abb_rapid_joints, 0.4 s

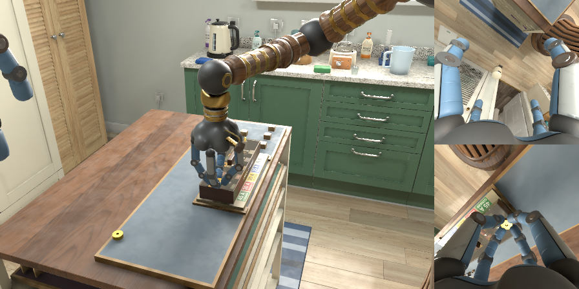R joints 38 57 -105 111 54 -90 63, 523 -42 101, -1 0 -100, 97 24 -1, 18, tips 0 -19 178, 19 -5 177, 5 19 178, -19 4 178. L joints -19 101 81 112 -104 -94 -5, 523 553 510, 0 0 -100, 0 -100 0, 195, tips 0 110 179, 110 0 179, 0 -110 179, -110 0 179. Torso joints 567. Base. Camera 92 719 664, 44 -77 -46, -87 -48 -2
T_ROB_R: MoveAbsJ [38.1,56.9,-104.6,111.0,54.3,-89.9,63.4], vmax, fine, tool0;
T_ROB_R: g_MoveTo 18.5;
T_ROB_R: Set_thumb [0.0,-19.2,178.4];
T_ROB_R: Set_index [19.2,-4.7,177.2];
T_ROB_R: Set_middle [4.6,18.9,178.0];
T_ROB_R: Set_ring [-18.9,3.8,177.6];
T_ROB_L: MoveAbsJ [-18.6,101.2,81.1,111.9,-103.6,-93.8,-4.6], vmax, fine, tool0;
T_ROB_L: g_MoveTo 195.4;
T_ROB_L: Set_thumb [0.0,109.7,178.8];
T_ROB_L: Set_index [109.8,0.0,178.8];
T_ROB_L: Set_middle [0.0,-109.8,178.8];
T_ROB_L: Set_ring [-109.8,0.0,178.8];
Set_torso [566.5];
Set_base [0.0,0.0,0.0];

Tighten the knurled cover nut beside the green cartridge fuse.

T_ROB_R: MoveAbsJ [38.5,55.2,-103.5,110.9,53.0,-91.5,72.2], vmax, fine, tool0;
T_ROB_R: g_MoveTo 3.3;
T_ROB_R: Set_thumb [0.0,-0.3,167.3];
T_ROB_R: Set_index [-5.8,6.3,162.2];
T_ROB_R: Set_middle [-4.3,-8.1,161.1];
T_ROB_R: Set_ring [7.2,-7.3,160.5];
Set_base [0.0,0.1,0.0];
